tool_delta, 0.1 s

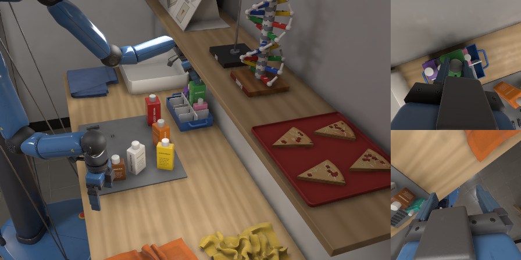R -270 939 896, 0 100 0, -18 0 -98, 94. L 48 923 1675, 45 89 -7, -17 1 -99, 31. Base. Camera 1133, 2 59 81, 100 -4 0

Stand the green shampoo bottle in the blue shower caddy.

R500500500 L489501520500500500470 B500500500
